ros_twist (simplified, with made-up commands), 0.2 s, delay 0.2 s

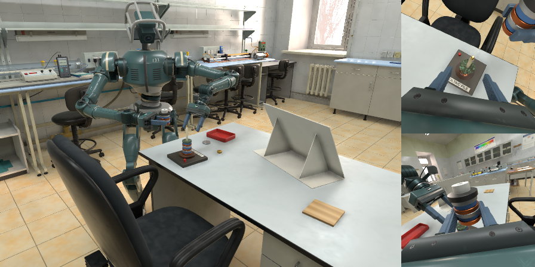R 554 106 208, 42 91 0, 91 -42 0, 45. L 516 228 158, 44 -41 -80, -68 -73 1, 72. Base. Camera 1824 99 618, -93 12 -35, 13 99 0

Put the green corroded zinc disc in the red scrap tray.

right_twist: {linear: {x: 0.000, y: 0.000, z: 0.000}, angular: {x: 0.00, y: 0.00, z: 0.00}}
right_gripper: {position: 0.036}
left_twist: {linear: {x: 0.030, y: -0.027, z: -0.048}, angular: {x: -0.01, y: -0.04, z: 0.00}}
left_gripper: {position: 0.063}
cmd_vel: {linear: {x: 0.000, y: 0.000}, angular: {z: 0.00}}
